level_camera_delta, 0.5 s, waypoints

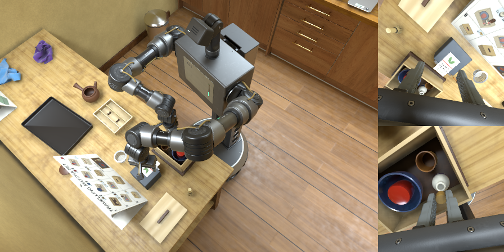R -161 1332 654, -1 100 0, -56 0 83, 19. L -250 1181 411, 0 100 -1, -98 0 18, 61. Base. Camera 1453, -4 88 47, 100 5 0

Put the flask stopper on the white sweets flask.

R499521500500500500497 L500500500500500500499
